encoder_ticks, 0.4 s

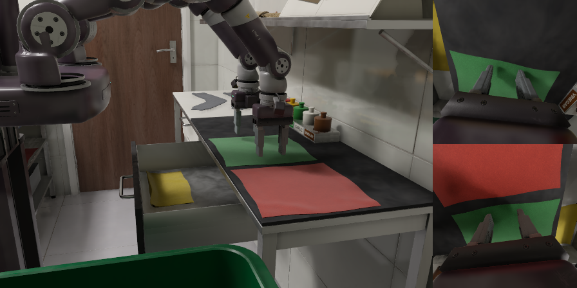R joints -10 61 9 70 -1 40 -80, 557 -108 884, 0 -1 -100, -100 0 0, 52. L joints -9 61 9 69 0 41 -81, 558 107 882, -1 0 -100, 100 -1 -1, 51. Torso joints 771. Base. Camera 208 -997 1208, 21 93 -31, 98 -22 0
1940,2740,2152,2843,2038,2503,1142,52,1940,2746,2153,2831,2046,2513,1129,51,771,0,0,2048

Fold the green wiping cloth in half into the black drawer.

1941,2742,2153,2842,2038,2495,1140,52,1940,2750,2153,2828,2045,2510,1130,51,771,0,0,2048
